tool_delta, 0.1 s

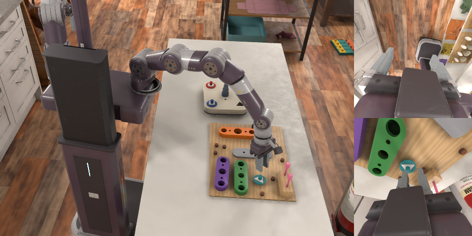R 357 1140 1063, 11 98 -13, 78 0 63, 26. L -564 931 1821, 0 100 0, 98 0 -22, 94. Base. Camera 1219, 1 64 76, 100 -1 0

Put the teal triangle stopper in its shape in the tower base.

R492492511 L500500500 B500500500
